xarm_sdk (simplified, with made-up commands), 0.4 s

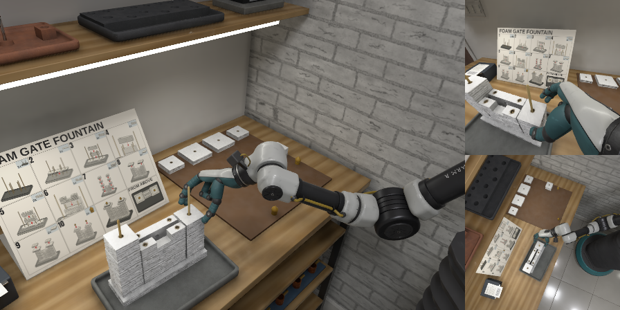R 637 -335 952, 47 37 -80, 64 -77 1, 65, tips 15 8 124, 24 89 126, 6 87 125, -10 40 65, -21 39 58. Base. Camera 631 341 1575, -9 -82 -56, -100 7 6
arm.set_servo_cartesian([637.4, -335.5, 951.9, 178.9, -36.7, 40.2])
arm.set_gripper_position(574)
arm.move_thumb(15.2, 8.3, 124.3)
arm.move_index(23.5, 89.4, 125.7)
arm.move_middle(6.1, 86.9, 124.9)
arm.move_ring(-9.9, 40.1, 64.8)
arm.move_little(-21.3, 38.9, 58.5)
base.move(0.0, 0.0, 0.0)

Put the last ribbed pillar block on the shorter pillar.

arm.set_servo_cartesian([584.7, -400.4, 970.9, 179.9, -33.0, 40.0])
arm.set_gripper_position(593)
arm.move_thumb(15.3, 6.0, 124.3)
arm.move_index(23.5, 88.0, 125.4)
arm.move_middle(6.1, 88.0, 125.0)
arm.move_ring(-9.9, 40.2, 65.2)
arm.move_little(-20.9, 38.9, 59.1)
base.move(0.2, 0.0, 0.0)
